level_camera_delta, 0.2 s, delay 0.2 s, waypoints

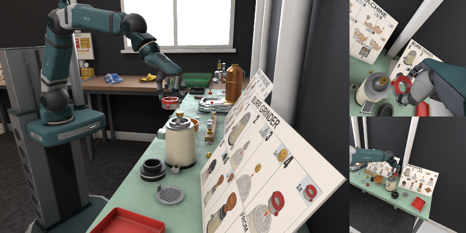R -16 182 702, 0 100 -1, 84 0 -54, 33, tips 15 14 124, 15 78 125, 6 44 63. Base. Camera 1225, -1 33 95, 100 2 0

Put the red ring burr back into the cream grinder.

R526518541501492500486t501514498i501486498m500500500 B500500499
